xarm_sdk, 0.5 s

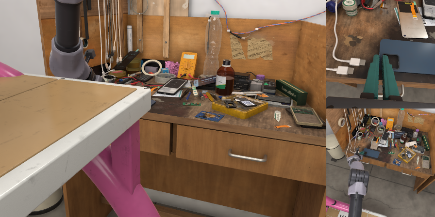R -54 719 775, 0 75 -66, 100 0 0, 6. Camera 456 -130 1101, -31 88 -35, 94 34 1
arm.set_servo_cartesian([-54.0, 719.0, 775.2, 180.0, -48.9, 89.8])
arm.set_gripper_position(61)

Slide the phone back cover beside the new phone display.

arm.set_servo_cartesian([-53.7, 718.8, 783.1, 179.9, -48.8, 89.8])
arm.set_gripper_position(189)
